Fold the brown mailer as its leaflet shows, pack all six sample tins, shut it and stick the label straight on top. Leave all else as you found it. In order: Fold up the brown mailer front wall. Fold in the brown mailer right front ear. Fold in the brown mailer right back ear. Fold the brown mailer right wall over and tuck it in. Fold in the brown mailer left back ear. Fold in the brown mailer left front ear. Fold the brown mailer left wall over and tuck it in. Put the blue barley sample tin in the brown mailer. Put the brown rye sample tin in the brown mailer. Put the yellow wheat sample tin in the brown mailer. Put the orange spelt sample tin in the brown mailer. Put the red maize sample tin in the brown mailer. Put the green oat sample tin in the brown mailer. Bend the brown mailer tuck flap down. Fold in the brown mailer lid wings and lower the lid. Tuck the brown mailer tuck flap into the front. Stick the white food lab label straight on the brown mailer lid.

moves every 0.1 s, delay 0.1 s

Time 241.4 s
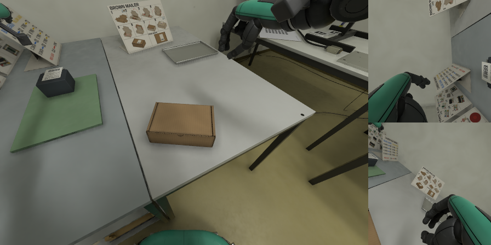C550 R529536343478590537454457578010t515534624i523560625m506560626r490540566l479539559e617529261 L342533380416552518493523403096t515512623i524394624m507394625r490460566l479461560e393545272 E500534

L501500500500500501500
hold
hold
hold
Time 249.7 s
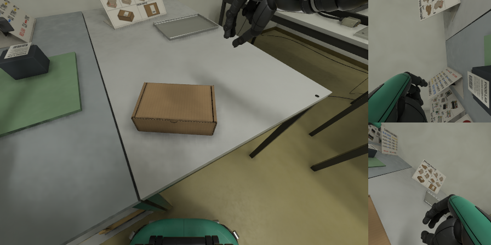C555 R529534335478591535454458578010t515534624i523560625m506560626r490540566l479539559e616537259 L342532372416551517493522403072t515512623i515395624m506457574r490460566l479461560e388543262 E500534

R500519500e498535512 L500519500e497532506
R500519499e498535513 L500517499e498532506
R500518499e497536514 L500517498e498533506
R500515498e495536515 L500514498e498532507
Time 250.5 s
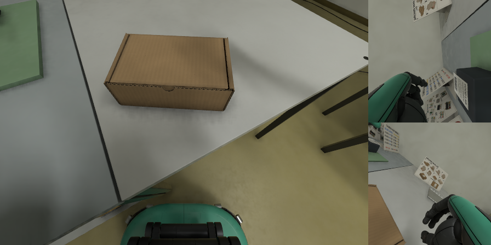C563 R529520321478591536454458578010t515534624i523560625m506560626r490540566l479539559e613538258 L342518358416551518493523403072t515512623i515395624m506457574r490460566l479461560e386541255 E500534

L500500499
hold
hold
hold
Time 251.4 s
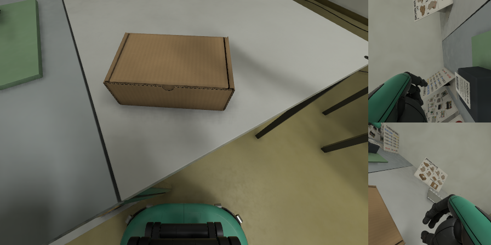C563 R529520321478590537454457578010t515534624i523560625m506560626r490540566l479539559e613539259 L342517358416551518493523403072t515512623i515395624m506457574r490460566l479461560e386541256 E500534

hold
hold
hold
hold
hold
hold
hold
hold
hold
R500500500
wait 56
E510490
E533464
E563431
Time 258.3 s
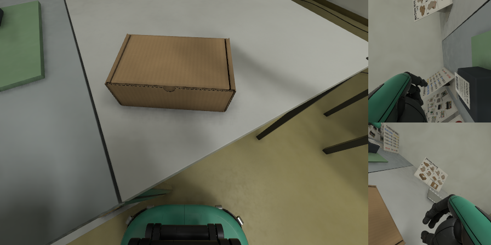C562 R530520321478590537455457578010t515534624i523560625m506560626r490540566l479539559e613539257 L344518360416551519492523403072t515512623i515395624m506457574r490460566l479461560e387542257 E501533

E588404
E597395
E586407
E557437
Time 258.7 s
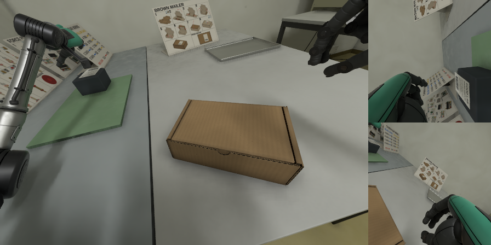C538 R557528302491590542481457588010t515534624i523560625m506560626r490540566l479539559e616547216 L391525397426551544463523410072t515512623i515395624m506457574r490460566l479461560e401549285 E521512

hold
hold
hold
hold
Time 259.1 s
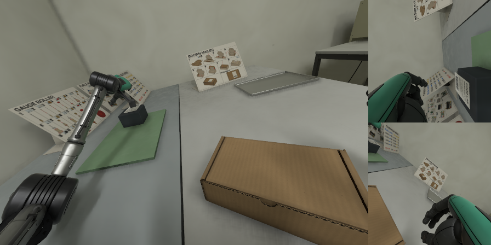C527 R565532293496590543493457590010t515534624i523560625m506560626r490540566l479539559e612551199 L414529409432551553451523416072t515512623i515395624m506457574r490460566l479461560e409553297 E529503

hold
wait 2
L502506510499501507500
L505512521497502514500
L507516526496503517500
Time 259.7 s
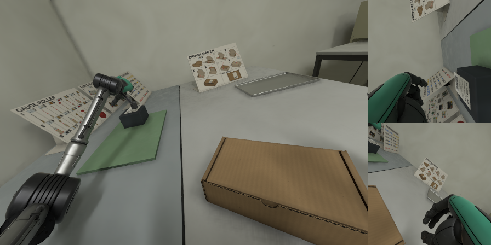C527 R566532293497590543493457590010t515534624i523560625m506560626r490540566l479539559e612551199 L415531412430547553449519416072t515512623i515395624m506457574r490460566l479461560e410553298 E529502

L507515526496504517500
L506514525496504517500
L506514525496504517500
L506516526495504517500
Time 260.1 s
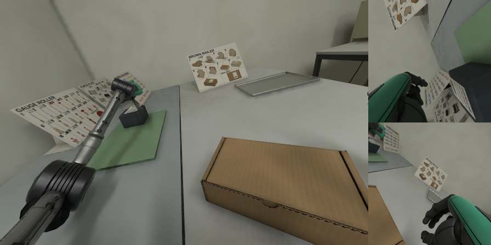C527 R566532293497590543493457590010t515534624i523560625m506560626r490540566l479539559e612551199 L417537423423533554443500418072t515512623i515395624m506457574r490460566l479461560e418550302 E529502

L505518525495504517500
L503520519497503514500
L501522513498502511500
L499522509498501508500
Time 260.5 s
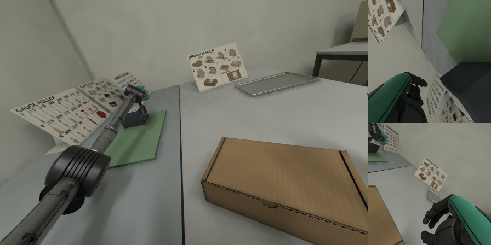C527 R566532293497590543493457590010t515534624i523560625m506560626r490540566l479539559e612551199 L419544432419519555442482421072t515512623i515395624m506457574r490460566l479461560e429545306 E529502

L497521506498500505500
L497520504499500504500
L498518503499500504500
L499512501
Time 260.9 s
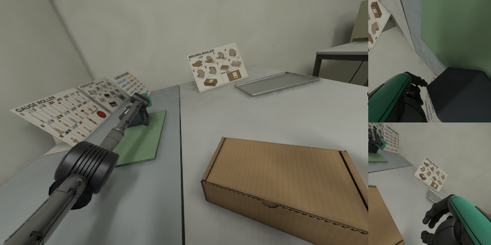C527 R566532293497590543493457590010t515534624i523560625m506560626r490540566l479539559e612551199 L418553435418514555443476421072t515512623i515395624m506457574r490460566l479461560e435545307 E529502

hold
hold
hold
hold
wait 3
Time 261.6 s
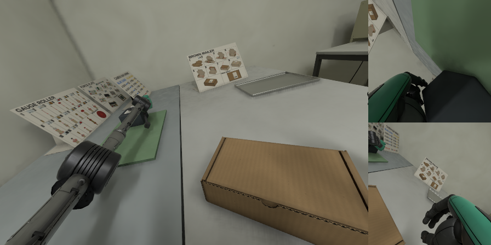C527 R566532293496590543493457590010t515534624i523560625m506560626r490540566l479539559e612551199 L417555435418513555444475422072t515512623i515395624m506457574r490460566l479461560e436545307 E529502

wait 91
L500499501500501500500t500490502i500503501
L499499502t500489502i500509502
L499499502499502499500t500490501i500511501
L499499501499503499500t500494500i500507500
L499498501500503499500t500496500i500504500
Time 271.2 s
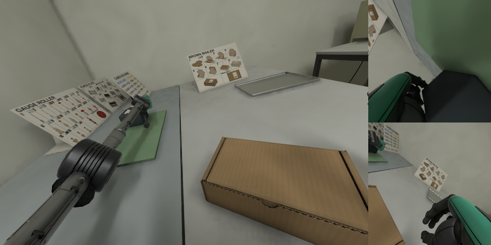C527 R566532293496590543493457590010t515534624i523560625m506560626r490540566l479539559e612551199 L417555436418514556442474423057t515503624i515403626m506457574r490460566l479461560e437543307 E529502

L499499502500503499500t500494501i500504501
L499499502500503499500t500499500i500502500
L499499501500503499500
L499499501500503499500
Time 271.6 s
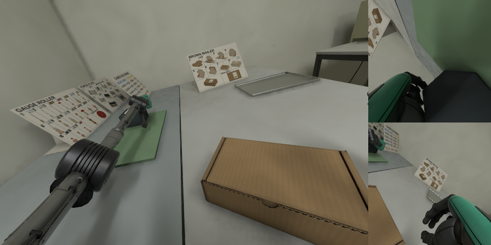C527 R566532293496590543493457590010t515534624i523560625m506560626r490540566l479539559e612551199 L417555437421515560438475425049t515497625i515408626m506457574r490460566l479461560e435543307 E529502

L499499501500502499500
L499499501500502499500
L500499501
hold
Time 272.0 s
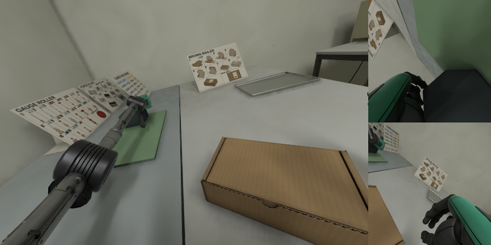C527 R566532293496590543493457590010t515534624i523560625m506560626r490540566l479539559e612551199 L417555437424517562435476428052t515499624i515408625m506457574r490460566l479461560e434543307 E529502

hold
hold
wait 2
L500499499
hold
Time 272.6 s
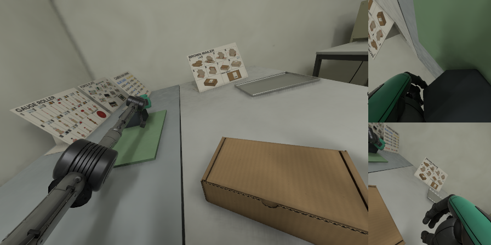C527 R566532293496590543493457590010t515534624i523560625m506560626r490540566l479539559e612551199 L417555437424517563435476428052t515499624i515408625m506457574r490460566l479461560e435543307 E529502

hold
hold
L498499500
L496499500
L495499499500499500500
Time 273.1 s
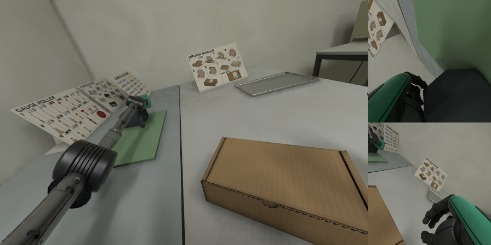C527 R566532293496590543493457590010t515534624i523560625m506560626r490540566l479539559e612551199 L417555437424517563435476428052t515499624i515408625m506457574r490460566l479461560e434543307 E529502

L495499499
L496499500
L496499500
L497500500
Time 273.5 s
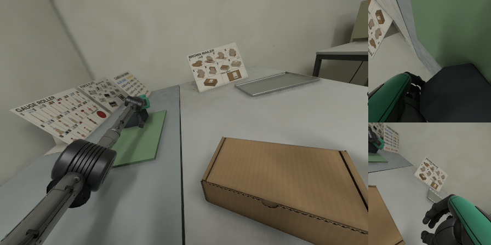C527 R566532293496590543493457590010t515534624i523560625m506560626r490540566l479539559e612551199 L415554437423517562436476427052t515499624i515408625m506457574r490460566l479461560e434543307 E529502

L497500499
hold
hold
Li500502501
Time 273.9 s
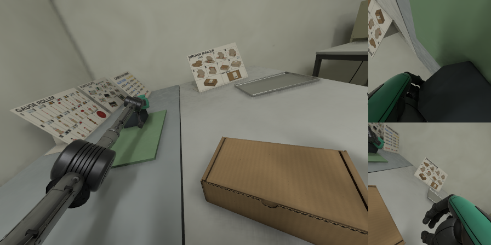C527 R566532293496590543493457590010t515534624i523560625m506560626r490540566l479539559e612551199 L414555437423517562436476427052t515499624i515406625m506457574r490460566l479461560e433543307 E529502

L499499500
hold
Li500503501
Li500504500
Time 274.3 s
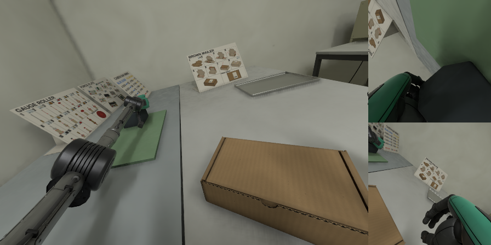C527 R566532293496590543493457590010t515534624i523560625m506560626r490540566l479539559e612551199 L414554437423517562436476427052t515499624i515406625m506457574r490460566l479461560e434542307 E529502

L499498499502499499500
L500498499503497497500
L500497499503495495500
L500496498504495494500i499503501
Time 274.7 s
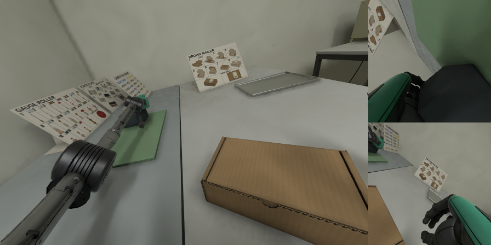C527 R566532293496590543493457590010t515534624i523560625m506560626r490540566l479539559e612551199 L414554437422517560437480425051t515499624i515408625m506457574r490460566l479461560e434543307 E529502

L500496498504496494500
L499498499504496494500
L498496499503497495500
L497496499502498497500
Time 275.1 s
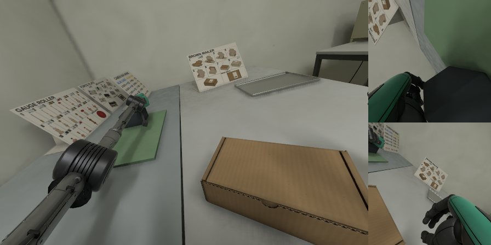C527 R566532293496590543493457590010t515534624i523560625m506560626r490540566l479539559e612551199 L414553436420521556441489420051t515499624i514409626m506457574r490460566l479461560e434543307 E529502

L496496499502498497500
L496496499i501498499
L496496498501499498500
L496495498501500498500
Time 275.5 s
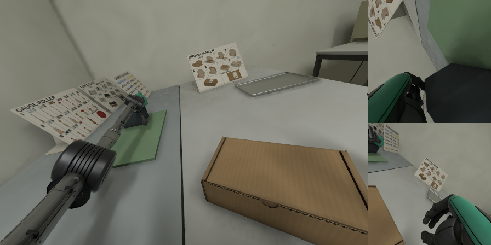C527 R566532293496590543493457590010t515534624i523560625m506560626r490540566l479539559e612551199 L412552436420523555442493419050t515499624i515410626m506457574r490460566l479461560e434543307 E529502

L497494497502499496500
L497494496502499495500i500499500
L499496497501499496500
hold
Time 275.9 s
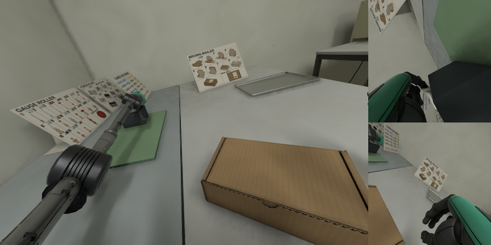C527 R566532293496590543493457590010t515534624i523560625m506560626r490540566l479539559e612551199 L411550435420526555443498418051t515499624i515408625m506457574r490460566l479461560e430545306 E529502

hold
hold
L500498500500500496500t500493500i500507500
L499498499501500492500t500488500i500513500
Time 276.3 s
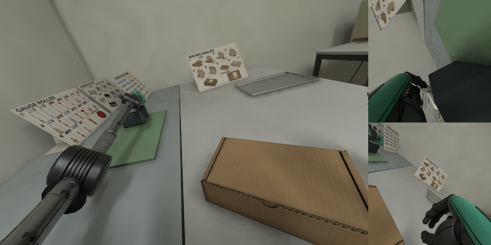C527 R566532293496590543493457590010t515534624i523560625m506560626r490540566l479539559e612551199 L411550435421527554443499418051t515499624i515408625m506457574r490460566l479461560e430545306 E529502

L500498499501499490500t500487500i500513500
L500499499501499490500t500488500i500513500
L501498499500499491500t500490500i500512500
L500498499500499491500t500491500i500512500
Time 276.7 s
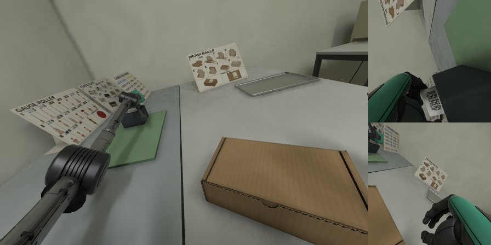C527 R566532293496590543493457590010t515534624i523560625m506560626r490540566l479539559e612551199 L412550435425537554444508417029t515484624i515423625m506457574r490460566l479461560e430545306 E529502

L500498499500499490500t500492500i500498500
L500498499501499490500t500491500
L500498500501499491500t500490500
L500498500500499491500t500490500
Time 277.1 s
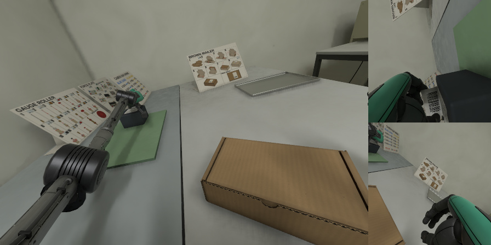C527 R566532293496590543493457590010t515534624i523560625m506560626r490540566l479539559e612551199 L412550434430547553447516417019t515474624i515423625m506457574r490460566l479461560e430544306 E529502

L501498500500499491500t500498499i500506499
L501498499500498491500t501487495i502521496m500500498r500500498l500500498
L500498500501498490500t500498500i500504500m500500501r500500501l501500500
L500498500501498490500t500501501i500504501m500500501r500500501
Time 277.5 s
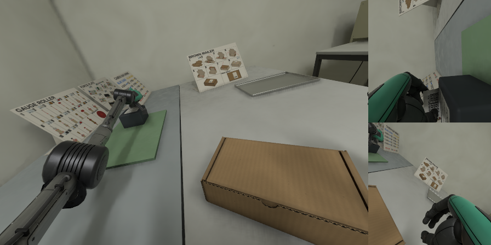C527 R566532293496590543493457590010t515534624i523560625m506560626r490540566l479539559e612551199 L412550434435556552452522415003t516464622i516433624m506457573r490460565l478461559e430541306 E529502

L500498500501498490500t499505503i499503502r500500501l500500501
L500498500501498490500t500500501i500509501
L500497500502498489500t500497499i500508499
L500498499502498489500t502476491i503520492m500500498r500500498l500500498
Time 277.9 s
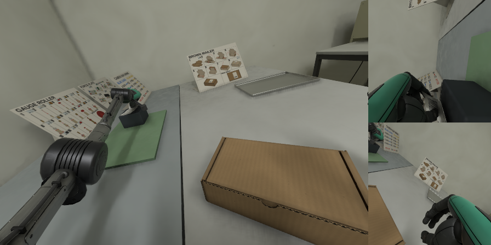C527 R566532293496590543493457590010t515534624i523560625m506560626r490540566l479539559e612551199 L412549434443564551458531415003t515466624i516438626m506457574r490460566l478461560e431539307 E529502

L499499499502497488500t500499500i500503500m500499500r500499500l501500500
L499499500503496487500t501494498i502508498m500500499r500500499l501500499
L500498501503496487500t503483492i504520491m500500497r500500498l501499498
L500498500503496487500t504472484i506529483r500500497l501500497
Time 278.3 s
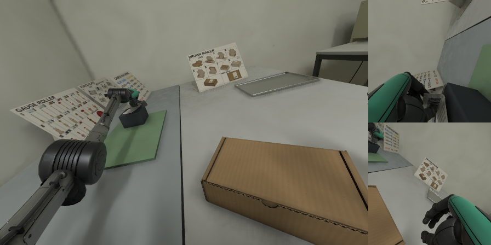C527 R566532293496590543493457590010t515534624i523560625m506560626r490540566l479539559e612551199 L413549434453572551468541414000t516458622i517446624m506456574r490460565l479461559e430539307 E529502

L500497500503496486500t503479490i504521489m500500497r500500497
L498499500503496486500t502485494i503515493m500500497r500500497l500500498
L499498500503496485500t501488495i502513494m500500497r500500497l500500498
L499499500502495485500t501491497i501510496m500500497l500500498
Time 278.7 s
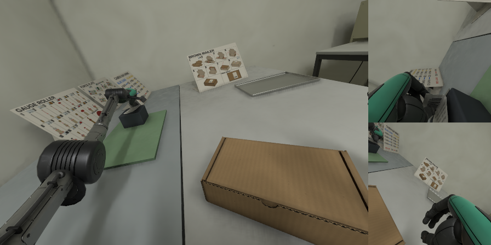C527 R566532293496590543493457590010t515534624i523560625m506560626r490540566l479539559e612551199 L413549435465578552482549415000t516457622i518447623m506456569r490460561l479461556e430539307 E529502

L499499500502495485500t500494498i500507497m500500497r500500497l500499498
L499500499502496486500t501496499i501505498m500500497l500499498
L499501499501497491500t501498499i501504499m500500497r500499497l500499498
Lt501498499i500503499m500500497l500499498
